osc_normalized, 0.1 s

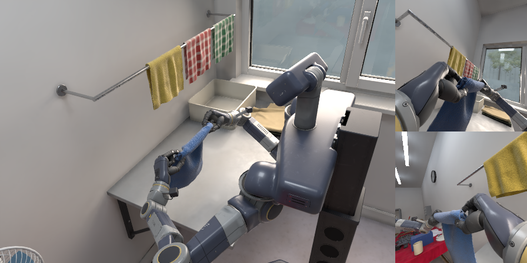R 438 -122 1081, -2 98 -18, 69 15 71, 2, tips 17 36 123, 16 60 125, 7 45 63, -10 43 56, -22 42 51. L 442 80 1080, -15 -98 -15, -64 22 -73, 3, tips 17 -34 124, 16 -59 125, 7 -45 62, -10 -43 56, -22 -41 51. Base. Camera -113 825 1808, 44 -70 -56, -87 -49 -7

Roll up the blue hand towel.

[0.001, 0.004, -0.001, -0.006, 0.069, -0.061, 1.00, 0.000, 0.000, 0.000, 0.000, 0.000, 0.000, 0.000, 0.000, 0.000, 0.000, 0.000, 0.000, 0.000, 0.000, 0.000, -0.001, -0.003, 0.002, 0.000, 0.057, -0.001, 1.00, 0.000, 0.000, 0.000, 0.000, 0.000, 0.000, 0.000, 0.000, 0.000, 0.000, 0.000, 0.000, 0.000, 0.000, 0.000, 0.000, 0.000, 0.000]
